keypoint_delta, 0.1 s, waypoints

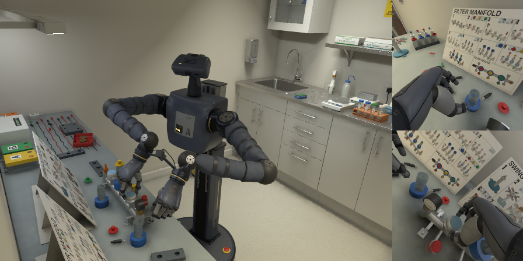R -229 694 1025, -1 100 -1, -70 -2 -72, 24, tips 15 20 124, 15 73 125, 7 45 63, -10 43 56, -22 42 51. L -126 667 868, -55 84 -1, -1 0 100, 32, tips 15 -15 124, 15 -79 126, 7 -43 74, -10 -40 66, -21 -39 59. Base. Camera 793, 1 38 93, 100 -4 0

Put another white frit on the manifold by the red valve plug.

R491478497504501503498501497t500499500i500502500m500500502r500499502l501499501 L492509502500500506500500497t500500500i500500500m500500500r500500500l500500500 B500500500
